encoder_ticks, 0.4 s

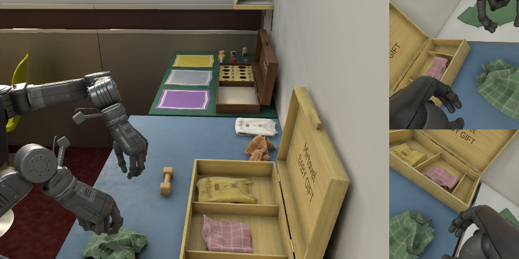R joints 93 58 -61 108 -104 86 -134, 525 -248 962, -9 13 -99, 99 6 -9, 38, tips 15 21 124, 23 73 125, 6 73 125, -10 40 66, -22 39 59. L joints 104 19 -76 90 76 -80 38, 540 -25 962, -9 3 -100, -83 55 10, 14, tips 15 -32 124, 23 -61 125, 7 -61 125, -10 -40 66, -22 -39 59. Torso joints 181. Base. Camera 804 -889 1561, -8 88 -47, 100 8 -1
3105,2710,1357,3279,863,3027,527,38,15,21,124,23,73,125,6,73,125,-10,40,66,-22,39,59,3233,2264,1189,3077,2913,1136,2484,14,15,-32,124,23,-61,125,7,-61,125,-10,-40,66,-22,-39,59,181,0,0,2048

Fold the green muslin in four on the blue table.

3086,2752,1369,3312,868,3005,550,38,15,21,124,23,74,125,6,73,125,-10,40,66,-21,39,59,3221,2243,1194,3050,2930,1170,2306,16,15,-31,124,23,-62,125,7,-63,125,-10,-40,66,-21,-39,59,181,0,0,2048
